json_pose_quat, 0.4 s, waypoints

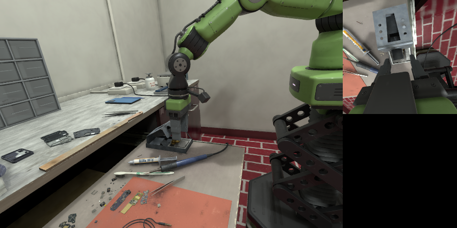R 477 281 56, 6 0 -100, 0 -100 -1, 54. Camera 255 766 309, 43 -84 -33, -90 -42 -11
{"arm": {"position": [0.477, 0.281, 0.056], "rotation": [0.002, -1.000, 0.002, -0.029], "gripper": 0.054}}

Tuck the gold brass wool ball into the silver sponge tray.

{"arm": {"position": [0.445, 0.281, 0.118], "rotation": [0.002, -1.000, 0.002, -0.028], "gripper": 0.094}}
